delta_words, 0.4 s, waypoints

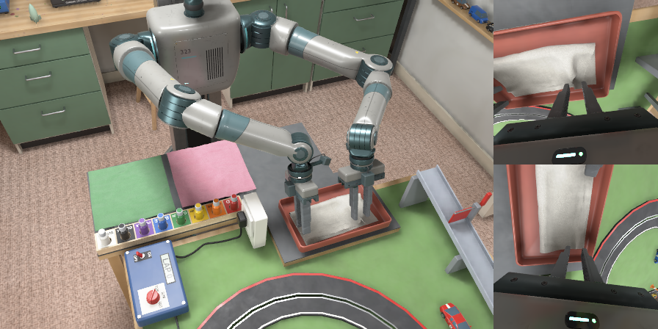R 183 1084 721, 12 93 -35, 30 -37 -88, 28. L 364 1091 774, 12 93 -35, 94 1 33, 31. Camera 1130, 1 75 66, 100 -1 0

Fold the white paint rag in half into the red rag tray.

R right 1 up 40 tipaway 0 L up 43 open 3
